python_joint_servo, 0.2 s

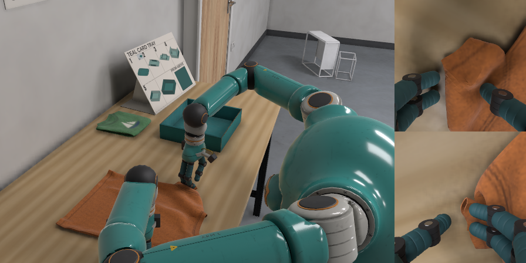R joints 95 70 -74 121 87 -82 3, 427 -187 832, 0 -1 -100, 35 94 -1, 19, tips 0 -19 145, 12 18 147, -12 17 147. L joints 96 61 -74 114 -96 83 7, 456 141 818, 2 0 -100, 37 -93 1, 43, tips 0 30 145, 12 -30 147, -12 -30 147. Torso joints 407. Base. Camera 157 742 1548, 24 -84 -48, -96 -29 3
right.servo_j([1.657, 1.225, -1.289, 2.117, 1.514, -1.439, 0.056])
right.gripper.move(0.019)
right.move_thumb(0.000, -0.019, 0.145)
right.move_index(0.012, 0.018, 0.147)
right.move_middle(-0.012, 0.017, 0.147)
left.servo_j([1.670, 1.057, -1.294, 1.983, -1.681, 1.448, 0.117])
left.gripper.move(0.043)
left.move_thumb(0.000, 0.030, 0.145)
left.move_index(0.012, -0.030, 0.147)
left.move_middle(-0.012, -0.030, 0.147)
torso.move(0.407)
base.move(0.000, 0.000, 0.000)

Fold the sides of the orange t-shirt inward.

right.servo_j([1.649, 1.220, -1.292, 2.113, 1.503, -1.434, 0.055])
right.move_thumb(0.000, -0.019, 0.146)
left.servo_j([1.670, 1.054, -1.297, 1.980, -1.682, 1.451, 0.117])
left.gripper.move(0.044)
left.move_thumb(0.000, 0.032, 0.146)
left.move_index(0.012, -0.029, 0.147)
left.move_middle(-0.012, -0.029, 0.147)
